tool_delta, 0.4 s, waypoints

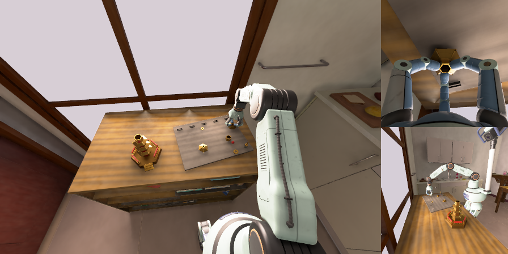R 301 692 604, 0 100 0, -84 0 54, 18, tips 0 -18 131, 19 9 131, -10 6 131. Base. Head -6 50. Camera 715, 0 77 64, 100 0 0

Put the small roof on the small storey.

R541530474500500496485t500510494i485492490m513492489
